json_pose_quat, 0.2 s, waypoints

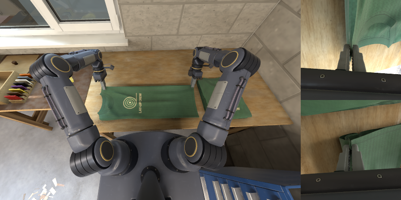R 507 -330 823, -41 0 -91, -91 0 41, 4. L 513 308 822, -41 0 -91, -91 0 41, 5. Base. Head -2 61. Camera 40 -3 1469, 48 -2 -88, -4 -100 0
{"right": {"position": [0.507, -0.330, 0.823], "rotation": [0.147, 0.691, -0.692, -0.150], "gripper": 0.004}, "left": {"position": [0.513, 0.308, 0.822], "rotation": [0.149, 0.691, -0.692, -0.147], "gripper": 0.005}, "base": [0.000, 0.000, 0.000], "head": [-0.043, 1.063]}

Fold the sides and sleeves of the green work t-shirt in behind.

{"right": {"position": [0.521, -0.330, 0.809], "rotation": [0.150, 0.690, -0.691, -0.153], "gripper": 0.000}, "left": {"position": [0.526, 0.307, 0.808], "rotation": [0.149, 0.691, -0.690, -0.153], "gripper": 0.000}}
